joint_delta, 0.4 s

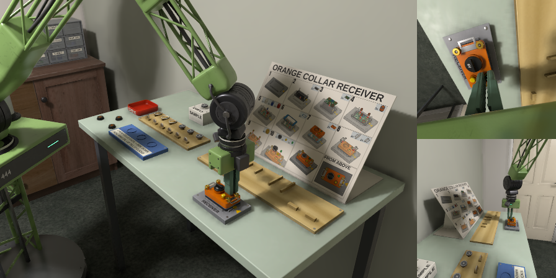R joints -1 42 102 0 36 32, 865 8 859, 0 0 -100, 53 85 0, 6. Torso joints 589. Camera 1069 -729 1410, -30 84 -46, 94 33 -1

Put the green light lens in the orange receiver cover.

R500501500500499500510
